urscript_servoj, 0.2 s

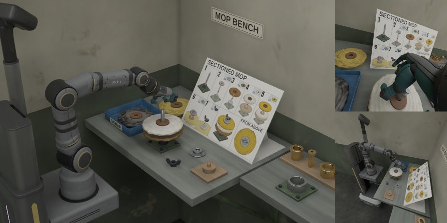R joints -14 -14 -14 115 -4 35 39, 478 14 162, 21 38 -90, 87 -50 0, 37, tips 13 5 95, 13 74 96, 5 37 62. Torso joints 409. Base. Camera -678 -1549 1180, 53 70 -48, 79 -61 -2
servoj([-0.2367, -0.2525, -0.2445, 2.0058, -0.0720, 0.6174, 0.6882])
rq_move(138)
set_thumb([0.013, 0.005, 0.095])
set_index([0.013, 0.074, 0.096])
set_middle([0.005, 0.037, 0.062])
set_torso([0.409])
set_base([0.000, 0.000, 0.0000])

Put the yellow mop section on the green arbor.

servoj([-0.2516, -0.0448, -0.1621, 1.8847, -0.1254, 0.5375, 0.8406])
rq_move(139)
set_thumb([0.013, 0.005, 0.096])
set_base([0.000, 0.000, 0.0001])
